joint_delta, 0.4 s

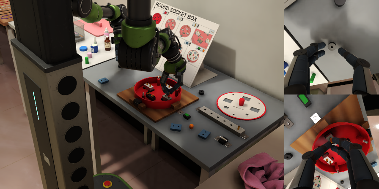R joints -35 -10 89 -30 -68 -107, 360 -67 70, -14 7 -99, -86 48 15, 0, tips 0 -8 146, 12 9 147, -12 4 146. L joints 24 3 70 21 -102 36, 393 324 39, 3 6 -100, -49 -87 -7, 33, tips 0 26 146, 12 -24 147, -12 -24 147. Torso joints 816. Base. Camera -493 -922 836, 53 65 -55, 77 -63 1

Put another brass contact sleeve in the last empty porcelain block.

R500504484497510507500t500503499i500495498m500499500 L500500500500500500499t500500500i500500500m500500500
